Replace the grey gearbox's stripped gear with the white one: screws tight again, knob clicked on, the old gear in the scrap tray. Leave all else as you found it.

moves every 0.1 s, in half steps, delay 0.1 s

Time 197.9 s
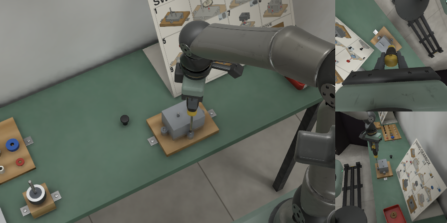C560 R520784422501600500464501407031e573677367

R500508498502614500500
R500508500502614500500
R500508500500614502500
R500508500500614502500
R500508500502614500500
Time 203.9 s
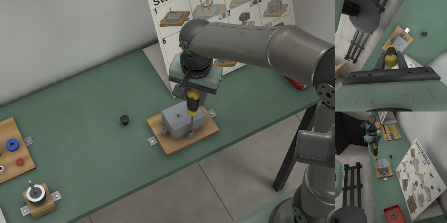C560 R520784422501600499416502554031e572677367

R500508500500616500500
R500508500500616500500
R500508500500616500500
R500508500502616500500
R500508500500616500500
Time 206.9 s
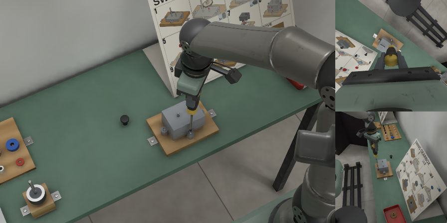C560 R520782422501600501482501402031e573677366

R500500502500388500500
R500500502500388500500
R500500500500388500500
R502502500500396500500
R500510500500436502500
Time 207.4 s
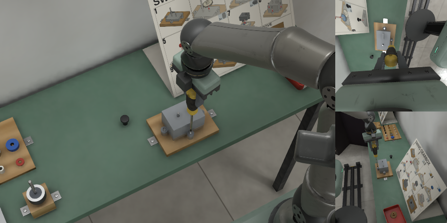C560 R520782422500600501576501436031e574677366

R500518498500486502500
R500514498500544500500
R500508500500590500500
R500508500500608500500
R500508500500614500500
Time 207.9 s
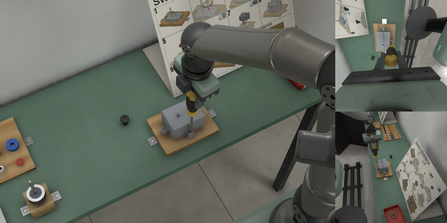C560 R520784422500600502540502408031e573677366

R500508500500614500500
R500508500500614500500
R500508500500614500500
R500508500500614502500
R500508500500614502500
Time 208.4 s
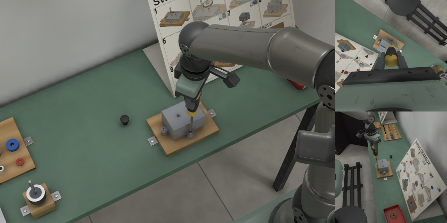C560 R520784422502600501439502421031e572677367

R500508500500614502500
R500508500500614500500
R500508500500614500500
R500508500500616502500
R500508500500616502500
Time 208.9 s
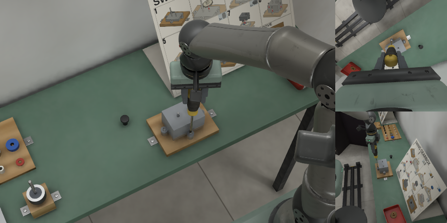C560 R520784422501600499401502516031e571677367

R498508500500614500500
R498508500500614500500
R500508500502614502500
R500508500502614502500
R498508502500614500500
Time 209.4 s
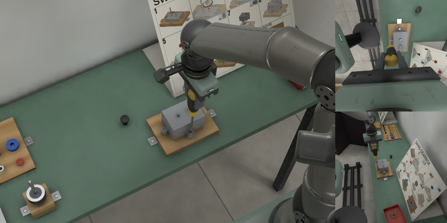C560 R520784422500600499467501594031e571677366

R498508502500614500500
R500508500502614500500
R500508500502606500500
R500508500502568500500
hold
